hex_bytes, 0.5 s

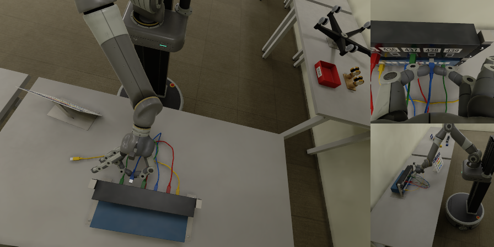R -81 670 75, -15 68 -72, -98 0 20, 6, tips 0 -17 158, 30 124 158, 0 13 160, -30 126 155. Base. Camera 820, 16 90 41, 98 -18 0

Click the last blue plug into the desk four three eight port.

85D7FF865800800800FFF800800800800800800800800800800800800800800800
